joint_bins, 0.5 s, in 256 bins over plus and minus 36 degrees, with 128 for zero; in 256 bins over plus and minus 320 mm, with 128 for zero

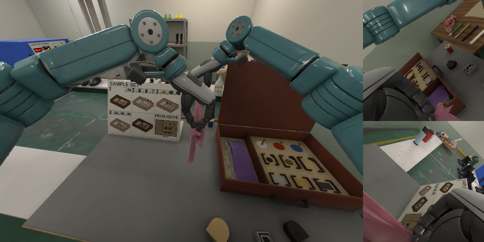R joints 110 17 -79 51 115 -81 -42, 594 -65 283, 0 0 -100, 18 98 0, 0, tips 16 41 123, 22 55 125, 4 54 125. L joints 112 18 -78 90 119 -73 -25, 419 -39 283, -1 0 -100, 16 99 0, 0, tips 16 -42 123, 22 -55 125, 4 -52 123. Torso joints 292. Base. Head 0 37. Camera 161 0 490, 80 0 -60, 0 -100 0

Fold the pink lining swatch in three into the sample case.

127 146 132 122 130 113 108 0 128 128 128 128 128 128 128 128 128 134 90 122 91 127 133 126 0 128 128 128 128 128 128 128 128 128 128 128 128 128 128 128
